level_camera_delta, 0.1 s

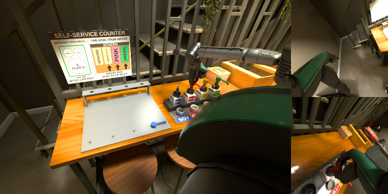R 278 355 639, 1 100 -1, 71 0 70, 19, tips 15 28 124, 24 61 125, 6 62 124, -10 43 56, -22 42 51. L -492 -12 -126, 0 100 0, 71 0 -71, 96, tips 15 12 123, 21 -106 124, 4 -106 125, -13 -107 122, -28 -104 102. Base. Head -45 36. Camera 524, 1 59 81, 100 -1 0

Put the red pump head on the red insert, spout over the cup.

R501512501499500500485t503530489i497486495m499487495r500500500l500500500 L502499504500500500500 B500500500
